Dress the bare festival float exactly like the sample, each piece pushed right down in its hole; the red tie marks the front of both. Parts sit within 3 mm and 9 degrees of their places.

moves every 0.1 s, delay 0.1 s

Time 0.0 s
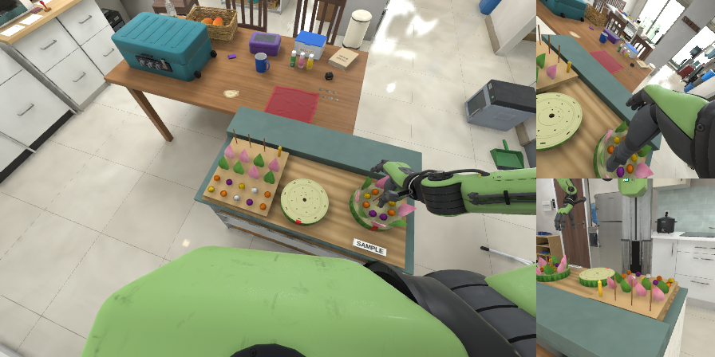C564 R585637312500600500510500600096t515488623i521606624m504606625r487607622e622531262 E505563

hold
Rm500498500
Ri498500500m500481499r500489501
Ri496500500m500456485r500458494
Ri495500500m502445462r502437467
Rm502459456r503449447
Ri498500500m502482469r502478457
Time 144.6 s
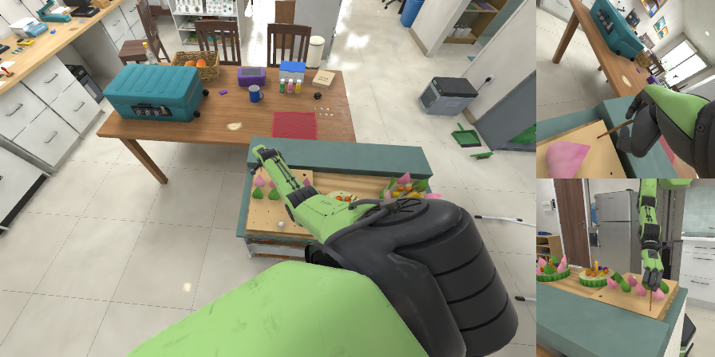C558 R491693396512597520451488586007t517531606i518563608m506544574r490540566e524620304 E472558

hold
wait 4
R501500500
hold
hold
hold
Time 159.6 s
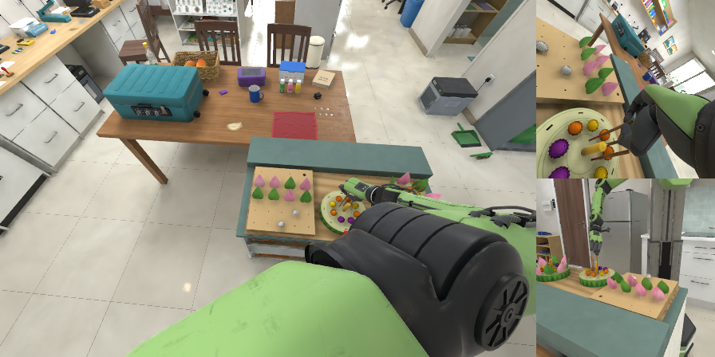C558 R583683345511596524433489574000t518536606i519553608m506544567r490542560e611585270 E472558

R499501500500501500500
R499501500500502500500
R500502500500502500500
R500502500500502500500
R500503500500503500500
R500503500
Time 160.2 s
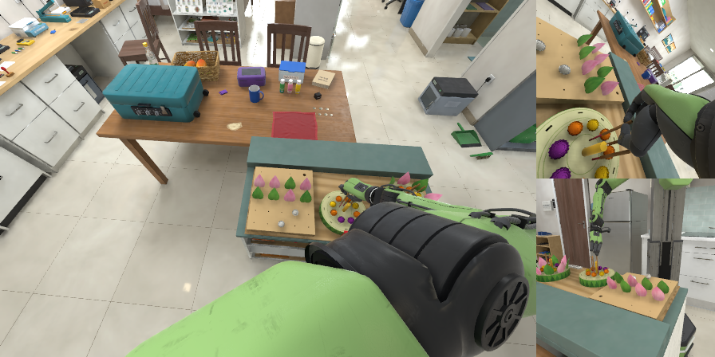C558 R583684345511596524435489576000t518536606i519553608m506544567r490542560e611586270 E472558

hold
hold
hold
R500501500500500500500
R500503499501500500500
R500505498
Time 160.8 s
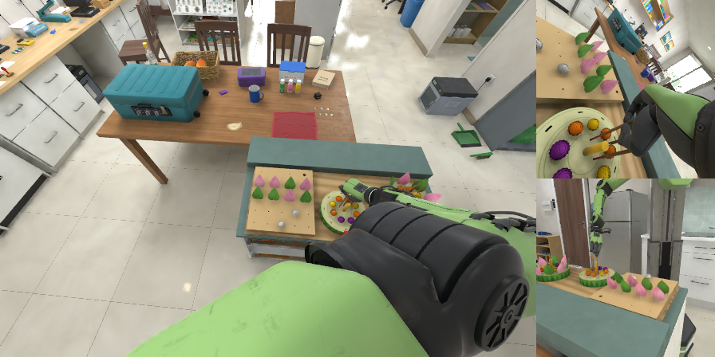C558 R583685345512596524437488577000t518536606i519553608m506544567r490542560e610587269 E472558

R501506498502499501500
R501506498502499501500
R500506499501500501500
R500506499501502500500
R499506500500503500500
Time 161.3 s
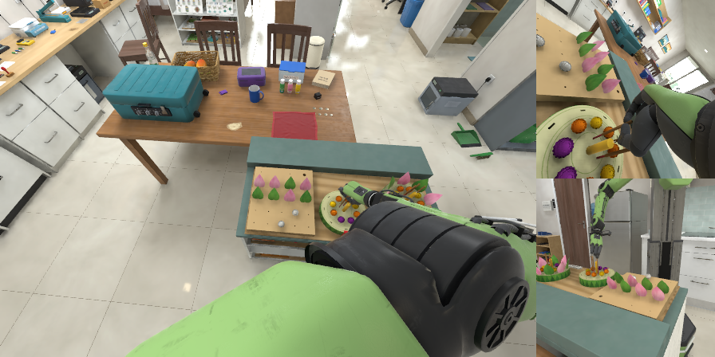C558 R584688344510596527437486576000t518536606i519553608m506544567r490542560e608591266 E472558

R499505500500504500500
R500505500500504500500
R500504500
hold
hold
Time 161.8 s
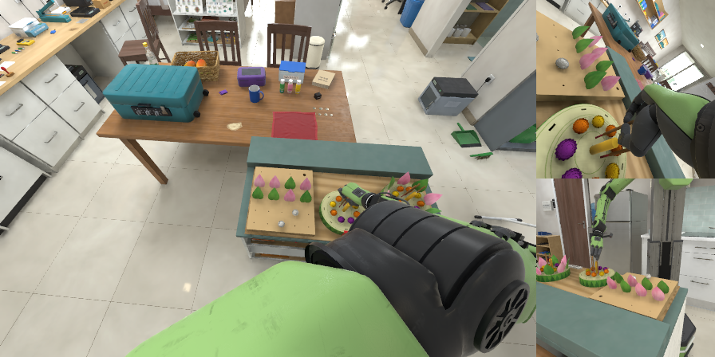C558 R584690344512596526441486579000t518536606i519553608m506544567r490542560e607595265 E472558

Rm500500501
Rt500501500i500499499
Rt500499500i500501500m500500499
Rt500498500i500502500m500500499
Rt500496500i500503500
Rt500495500i499505500m500500501
Rt500497500i499507500m500500504r500499503
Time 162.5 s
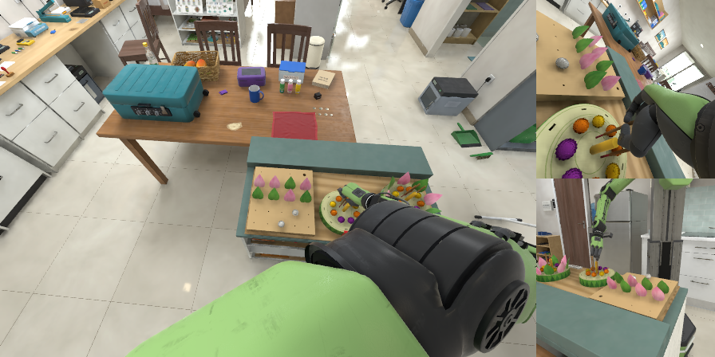C558 R584690344512596526441486579000t518535606i519555608m506544567r490542560e606595265 E472558

Rm500500505r500499504
Rm500500503r500499504
Rm500500503
Rm500500504r500500502
R501496500499500500500r500500501
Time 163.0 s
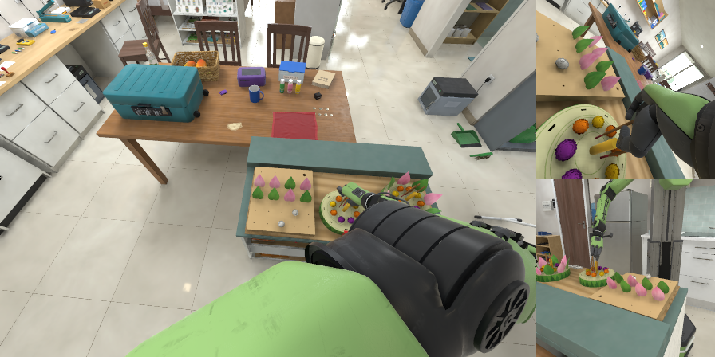C558 R584690345512596526441485579006t518532606i518562608m506543571r490540565e607595265 E472558

R501490500497499500500m500501505
R501484500496499500500
R500482500495498500500m500500501
R499482499495495499500m500500499
R499483499496491497500
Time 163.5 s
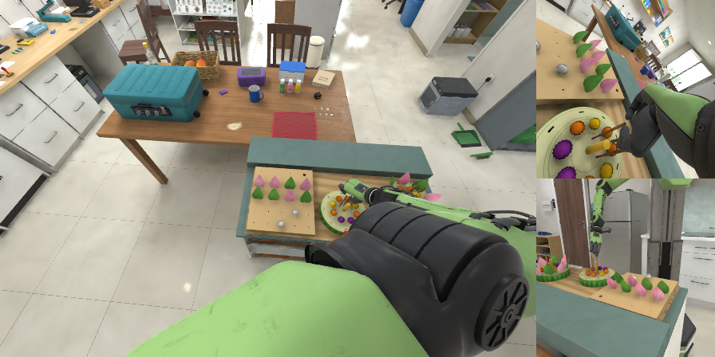C558 R584684344511597521439490579006t518532606i518562608m506544575r490540566e610587269 E472558

R499488500498492496500
R499495500499496498500
R500499500
hold
hold
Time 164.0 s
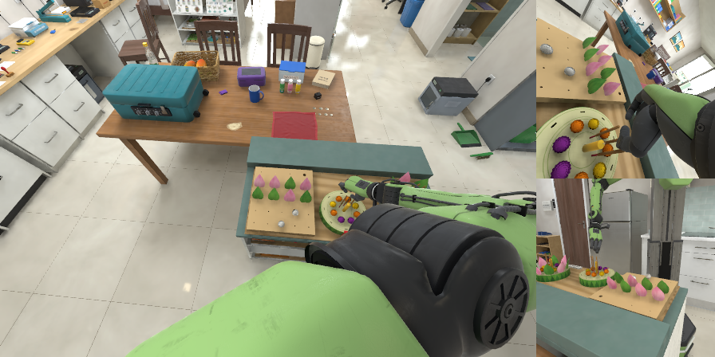C558 R584680344513597519432495573006t518532606i518562608m506544574r490540566e613579275 E472558

Rt500499502i499502503
Rt500492510i497511512
Rt500477517i497528517
Rt499465516i498537512
Rt500469508i500530503
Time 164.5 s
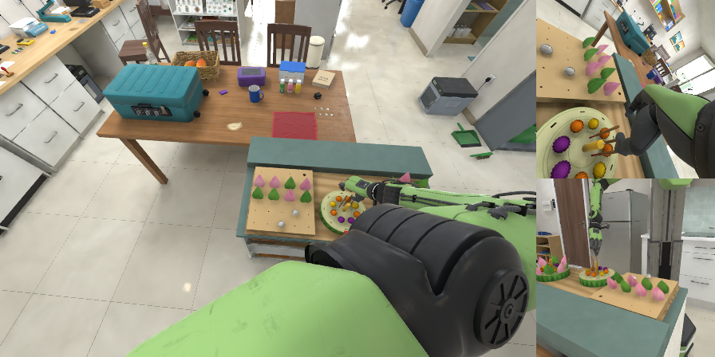C558 R584680344513597519432495573031t518517620i515583624m506544574r490540566e613579275 E472558

Rt498479500
Rt498490498
hold
Ri500503499
hold
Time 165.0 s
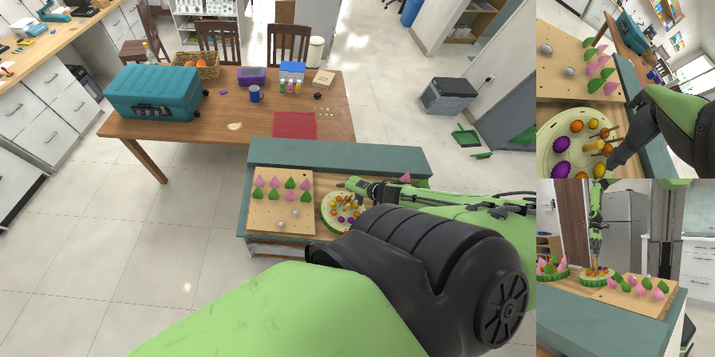C558 R584680344513597519432495573070t515488623i515603625m506544574r490540566e613579275 E472558

hold
hold
R493496505501500497500t500510501i500495501
R486492510503501494500t500517501i500488501
R479492516505508494500i500488501
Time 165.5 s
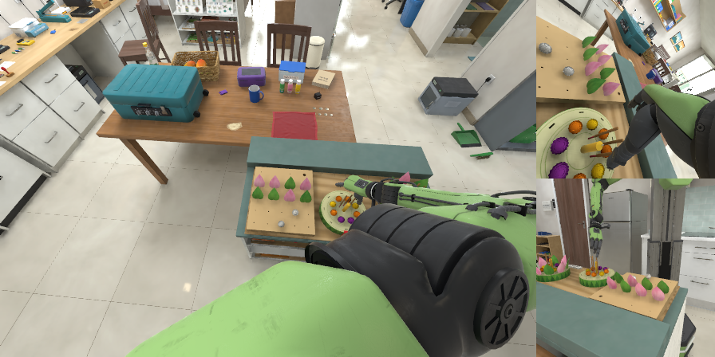C558 R582679345516597520432495573064t515494624i515601625m506544574r490540566e613579275 E472558

R476495518507517495500t500513500i500491499
R474498519506524496500t500514500i500490499
R474499520504526496500t500515500i500488500
R473500523501527497500t500513500i500487500
R472501526497527498500t500510500i500487500
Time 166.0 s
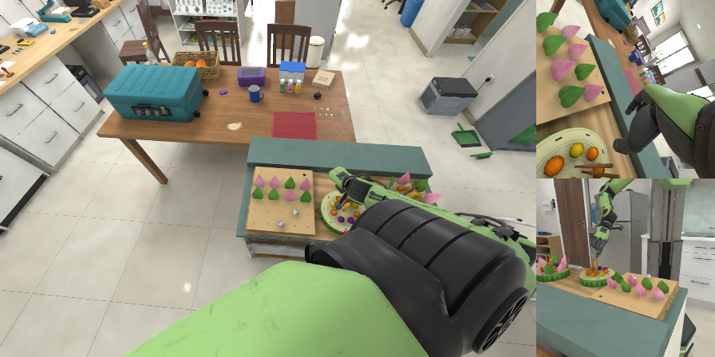C558 R571677355531593520461493592031t515517624i515582625m506544574r490540566e605596270 E472558

R468502531492527498500t500508500i500488500
R466502534488524499500t500508500i500488500
R465507535484520500500t500501500i500497500m500500499
R467513535481515501500t499500500i500498500m499500500
R472521529482510502500t500501500i500498500
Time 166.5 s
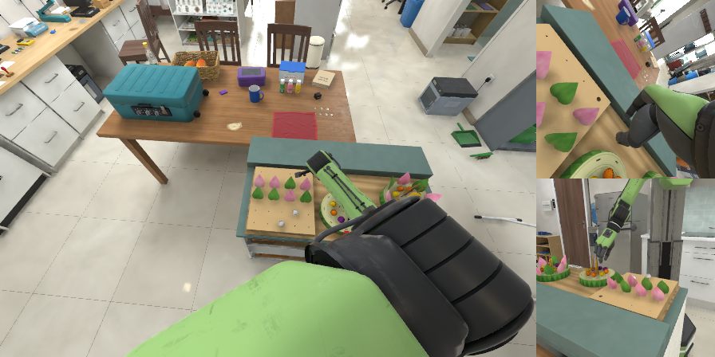C558 R554680369535593487502513599014t515527624i515567625m506544574r490540566e573622282 E472558

R479526521485506503500t500504499i500495499m500500498r500500498
R489525511490503502500t500501500i500499500m501500500r500500501
R496519505495501501500t500504499i500496499m500500499r500500499
R500510501498500501500t500500501i500500501m500500502r500500501
R500504500t500503499i500497499m499500500r500500499
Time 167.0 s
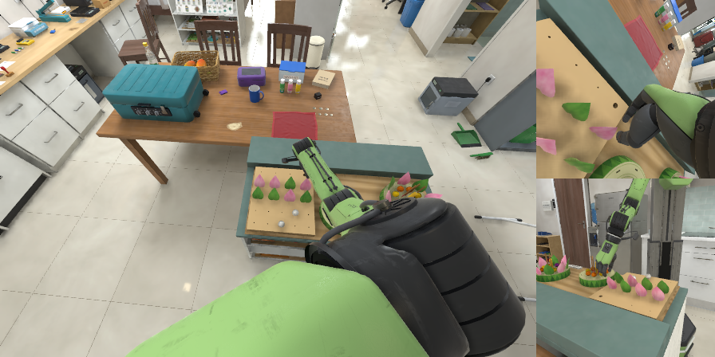C558 R546691376530589465509534594009t515530624i516563625m506544573r490540565e550621301 E472558

Rt500499500i500501500m500500501r500500501
hold
Ri499502501
R501505498
R501510496
R500514494500500501500
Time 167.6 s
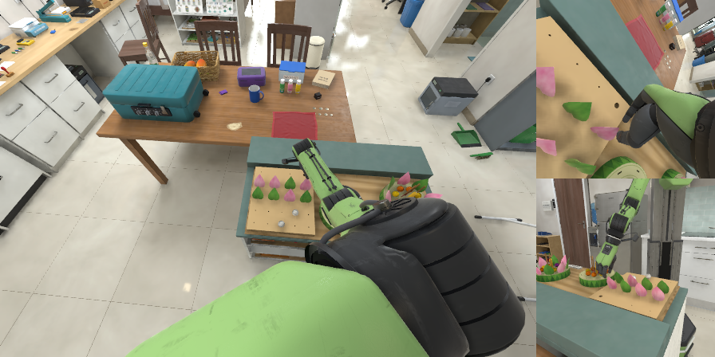C558 R546693376529589465509534594010t515529624i515564626m506544574r490540566e549620302 E472558

R500514494500500501500
R500514494
R500512495500500501500
R499507497
hold
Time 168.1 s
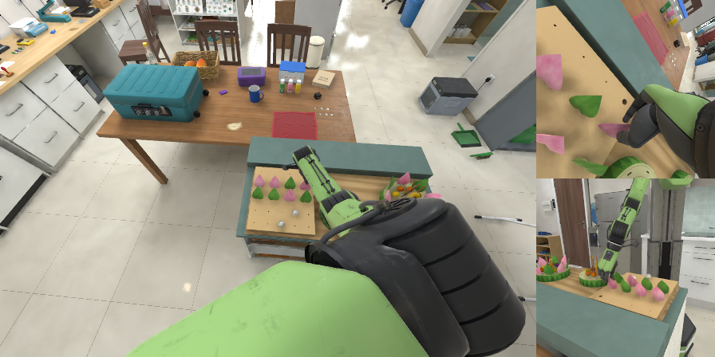C558 R546699373528589465508534594010t515529624i515564626m506544574r490540566e548621301 E472558

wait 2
Rt500504501i501494500
hold
Rt500505500i501494500
Rt500506500i501494500
Rt500506500i501494500
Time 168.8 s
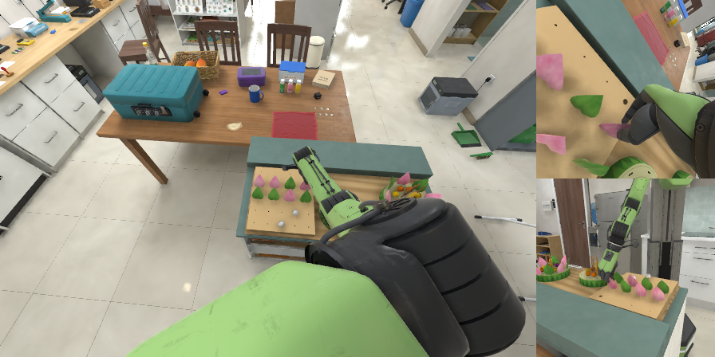C558 R546700373528590465508534594003t515533625i516559626m506544574r490540566e548622301 E472558

Rt500505500i501494500
Rt500502499i500497499
Rt501506497i501493497m500500499r500500499
Rt501511496i501489496m500500497r500500497
R500500499t501513495i502488495
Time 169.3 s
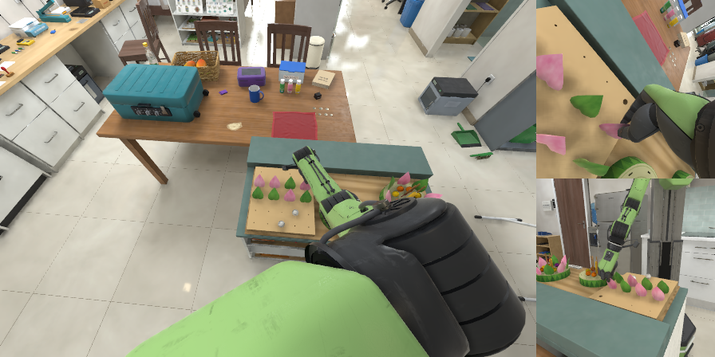C558 R546700373528590465508534594000t515536625i516554626m506544574r490540566e548622301 E472558

R500496499t501512496m500500497r500500497
R500489500500500499500m500500497r500500497
R499483500m500500497
R499480500500500498500m500500497r500500497
R497477501
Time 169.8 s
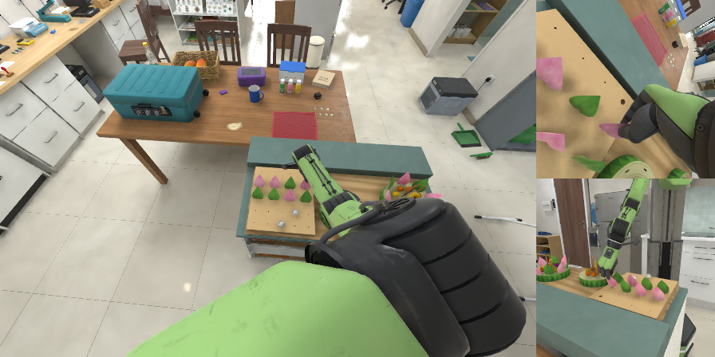C558 R546696373529589465509534594000t515537624i517554625m506544569r490541561e550622299 E472558

R495473503m500500497r500501497
R491476508500501500500
R487484516500503502500m500500497r500501498
R482493521499501503500
R479498523498495503500m500501498r500501498
